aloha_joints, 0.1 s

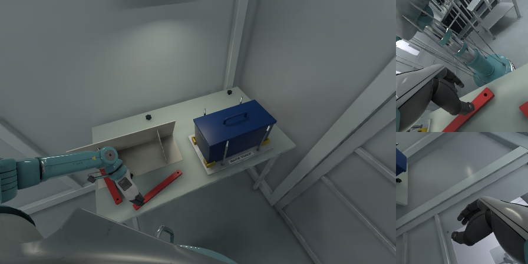R joints -17 45 16 129 10 -54 24, 433 -444 1103, 43 -31 -84, 89 -1 46, 30, tips 15 24 124, 21 69 125, 4 69 125. L joints 20 56 -60 74 -71 59 47, 261 334 798, 12 -10 -99, 49 87 -3, 29, tips 15 -17 125, 16 -78 126, 6 -43 77. Torso joints 459. Base. Head 18 50. Camera 101 24 1512, 61 20 -77, 31 -95 0
[0.348, 0.981, -1.055, 1.298, -1.244, 1.030, 0.817, 0.30, 0.015, -0.017, 0.125, 0.016, -0.078, 0.126, 0.006, -0.043, 0.077, -0.303, 0.780, 0.278, 2.255, 0.177, -0.936, 0.427, 0.31, 0.015, 0.024, 0.124, 0.021, 0.069, 0.125, 0.004, 0.069, 0.125, 0.459, 0.000, 0.000, 0.000, 0.313, 0.872]

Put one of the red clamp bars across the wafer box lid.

[0.348, 0.981, -1.055, 1.298, -1.244, 1.030, 0.817, 0.76, 0.015, 0.008, 0.125, 0.019, -0.103, 0.125, 0.004, -0.083, 0.124, -0.303, 0.780, 0.278, 2.255, 0.177, -0.936, 0.427, 0.31, 0.015, 0.024, 0.124, 0.021, 0.069, 0.125, 0.005, 0.068, 0.125, 0.459, 0.000, 0.000, 0.000, 0.313, 0.873]
